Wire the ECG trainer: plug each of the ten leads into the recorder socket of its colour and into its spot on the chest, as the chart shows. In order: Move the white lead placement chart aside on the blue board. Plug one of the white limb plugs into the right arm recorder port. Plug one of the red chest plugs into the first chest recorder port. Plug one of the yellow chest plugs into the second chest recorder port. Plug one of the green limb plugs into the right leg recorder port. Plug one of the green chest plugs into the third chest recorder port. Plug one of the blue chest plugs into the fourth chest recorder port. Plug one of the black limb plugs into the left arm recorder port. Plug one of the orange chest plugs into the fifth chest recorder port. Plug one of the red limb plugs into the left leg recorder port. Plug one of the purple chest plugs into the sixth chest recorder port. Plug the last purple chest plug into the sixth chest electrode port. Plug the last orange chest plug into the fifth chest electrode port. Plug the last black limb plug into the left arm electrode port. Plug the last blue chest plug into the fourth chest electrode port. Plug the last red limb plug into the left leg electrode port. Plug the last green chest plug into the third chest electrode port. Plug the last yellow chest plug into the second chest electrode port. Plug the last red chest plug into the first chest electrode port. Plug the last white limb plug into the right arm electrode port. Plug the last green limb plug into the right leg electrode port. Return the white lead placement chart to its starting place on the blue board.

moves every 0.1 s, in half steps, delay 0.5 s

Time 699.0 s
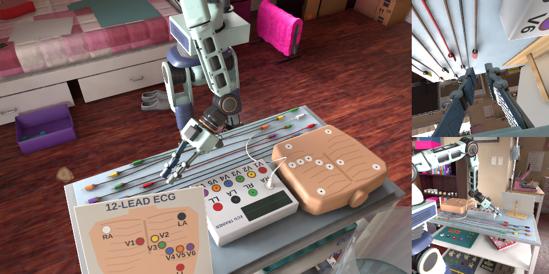C544 R471697409439562450563500423021e487577478

R487508488502514501500
R480512483500522500500
R474516481500526500500
R473522481500526500500
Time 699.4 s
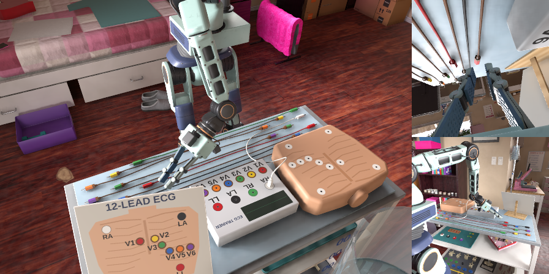C544 R470701409439561450563500423021e486581477

R476526482501520498500
R483528488500512500500
R489526494500506500500
R496518499
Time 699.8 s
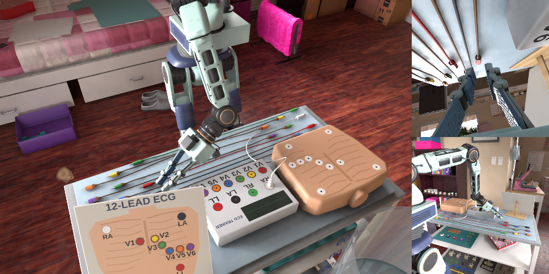C544 R467703406434561456556501417021e487585475

hold
R500506500
hold
R500506500500498500479
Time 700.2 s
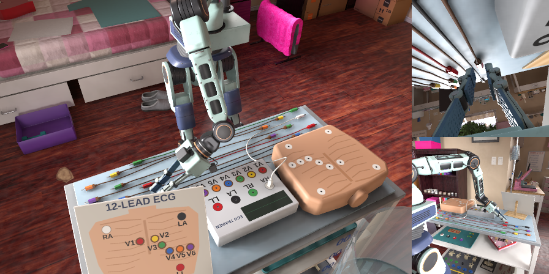C544 R462708403428562467542501409021e488595473

hold
hold
R501504496499500497500
hold
hold
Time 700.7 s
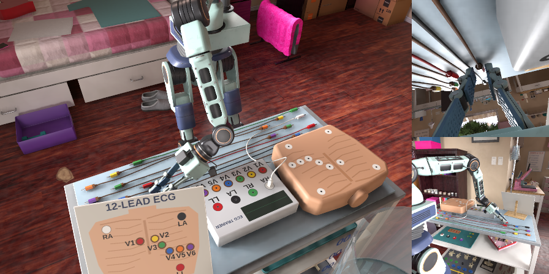C544 R462710403428562468541501409021e488597473

hold
hold
R506476495501498492500
R511444497504496487500
